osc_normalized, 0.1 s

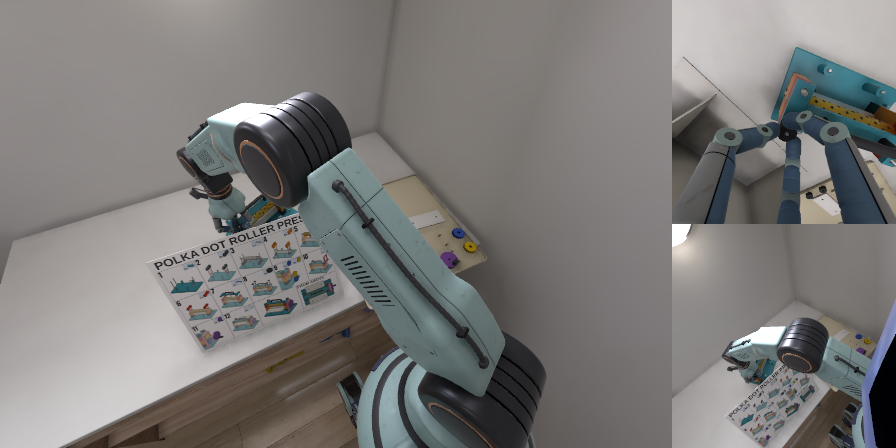R 546 242 117, -1 0 -100, 31 -95 0, 16, tips 0 -13 145, 18 -3 145, -3 15 144. Base. Head -26 54. Camera 37 178 732, 52 -25 -81, -44 -90 0

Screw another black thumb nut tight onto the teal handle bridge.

[0.000, 0.000, 0.000, 0.000, 0.003, -0.003, 0.77, 0.003, 0.001, -0.006, -0.003, 0.009, -0.003, -0.005, -0.009, -0.003, 0.000, 0.000, 0.000, 0.000, 0.000]
